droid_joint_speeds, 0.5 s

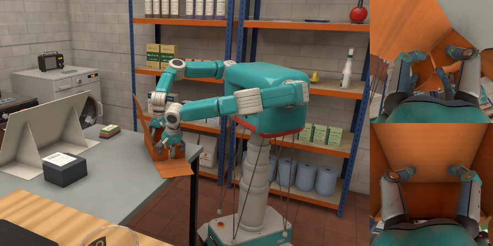R joints 94 31 -97 73 100 -72 109, 532 -113 817, 0 -6 -100, 64 -77 5, 80, tips 0 -46 123, 47 0 123, 0 47 123, -46 0 123. L joints 91 40 -93 71 -60 59 34, 554 106 849, -3 -37 -93, 100 -10 1, 82, tips 0 42 123, 22 0 122, 0 -54 124, -21 0 122. Torso joints 374. Base. Camera 976 1266 1424, -37 -87 -34, -92 39 2

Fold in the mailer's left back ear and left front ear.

[0.00, 0.00, 0.00, 0.00, 0.00, 0.00, 0.00, 0.34, 0.000, 0.000, 0.000, 0.000, 0.000, 0.000, 0.000, 0.000, 0.000, 0.000, 0.000, 0.000, 0.04, -0.18, 0.00, -0.07, -0.02, -0.03, 0.13, 0.00, 0.000, 0.047, -0.002, 0.064, 0.000, 0.002, 0.000, -0.049, -0.006, -0.067, 0.000, 0.002, 0.000, 0.000, 0.000, 0.000]
